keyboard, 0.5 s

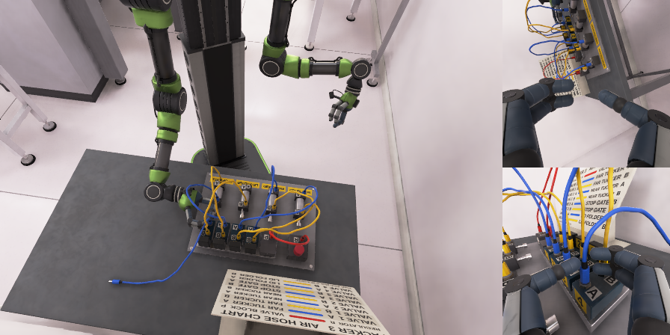R -123 971 350, 70 1 -72, -71 -8 -70, 13, tips 0 -16 128, 12 13 130, -12 15 130. L 352 891 733, -53 38 -76, 40 90 17, 31, tips 0 24 129, 12 -24 130, -12 -24 130. Base. Camera 1073, 2 86 51, 100 -2 0

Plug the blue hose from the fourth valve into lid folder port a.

R> a2 r6 w2 z16 index 0 1 1 L> w1
